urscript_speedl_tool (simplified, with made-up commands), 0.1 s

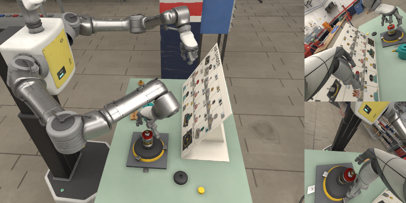R -55 769 687, 0 100 0, -67 0 74, 98, tips 9 -7 134, 24 109 136, 6 106 136, -11 43 71. L 150 656 1045, 0 100 0, -42 0 91, 15, tips 16 -29 122, 18 -72 124, 7 -47 80, -11 -44 71. Base. Camera 910, -3 66 75, 100 4 0

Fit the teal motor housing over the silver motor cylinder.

right: speedl(in_tool([0.000, 0.000, 0.000, 0.00, 0.00, 0.00]), a=5)
right: rq_move(0)
right: set_thumb([0.000, 0.000, 0.000])
right: set_index([0.000, 0.000, 0.000])
right: set_middle([0.000, 0.000, 0.000])
right: set_ring([0.000, 0.000, 0.000])
left: speedl(in_tool([0.000, 0.000, 0.000, 0.00, 0.00, 0.00]), a=5)
left: rq_move(220)
left: set_thumb([0.000, 0.000, 0.000])
left: set_index([0.000, 0.000, 0.000])
left: set_middle([0.000, 0.000, 0.000])
left: set_ring([0.000, 0.000, 0.000])
set_base([0.000, 0.000, 0.00])
